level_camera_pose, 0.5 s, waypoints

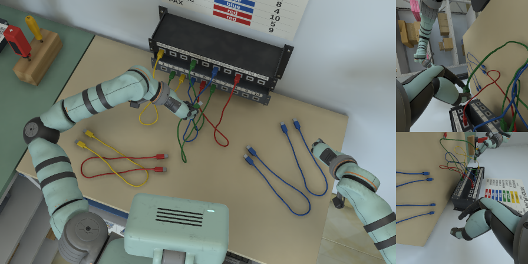R 379 975 409, 43 74 51, -76 0 65, 14, tips 13 21 105, 13 58 106, 5 37 62. L 18 1009 546, 53 71 46, -65 0 76, 3, tips 13 -29 104, 14 -51 105, 5 -38 53. Base. Camera 1219, 3 91 42, 100 -3 0
R595744352543574551424500565014t500500500i500500500m500500500 L505752387553571546435500576003t500500500i500500500m500500500 B500500500

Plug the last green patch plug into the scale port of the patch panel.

Rt501499500 L493752416526573563408501538000t501489497i501511497
